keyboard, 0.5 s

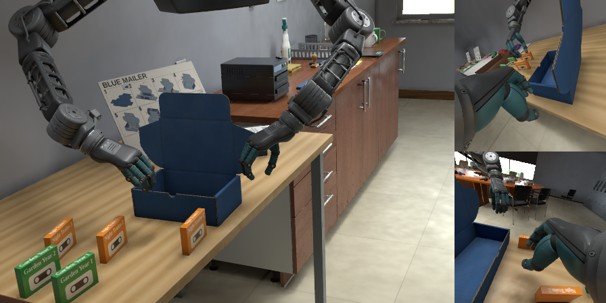R -237 501 1339, 33 91 26, 83 -14 -54, 32, tips 15 23 125, 21 70 126, 4 70 125, -12 71 122. L 40 521 1416, -20 97 10, 92 15 37, 40, tips 15 -19 124, 21 -74 125, 4 -74 125, -13 -75 122. Base. Camera 644, -2 31 95, 100 7 0

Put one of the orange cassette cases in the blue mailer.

R> a68 f14 s68 k8 q15 j12
